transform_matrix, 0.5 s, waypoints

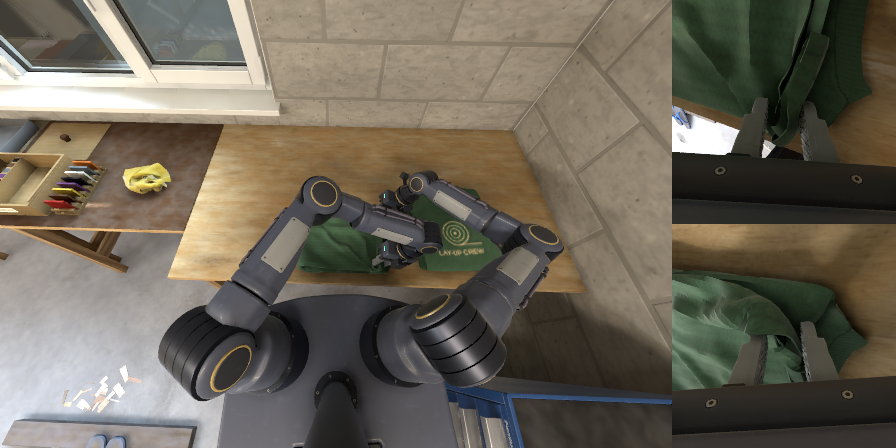R 503 -185 799, 3 47 -88, -6 -88 -47, 28. L 317 -165 798, 3 42 -91, -7 -90 -42, 27. Base. Head -2 61. Camera 39 -5 1583, 48 -2 -88, -4 -100 0
right matrix: 0.998 -0.060 0.035 0.503 -0.069 -0.882 0.466 -0.185 0.003 -0.467 -0.884 0.799; gripper: 0.028
left matrix: 0.997 -0.065 0.032 0.317 -0.072 -0.904 0.421 -0.165 0.001 -0.422 -0.907 0.798; gripper: 0.027
base: 0.000 0.000 0.000
head: -0.042 1.064

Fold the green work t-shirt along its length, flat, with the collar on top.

right matrix: 0.997 -0.071 0.025 0.537 -0.075 -0.948 0.311 -0.205 0.001 -0.312 -0.950 0.806
left matrix: 0.997 -0.070 0.023 0.297 -0.073 -0.951 0.300 -0.182 0.001 -0.301 -0.954 0.807
head: -0.044 1.063
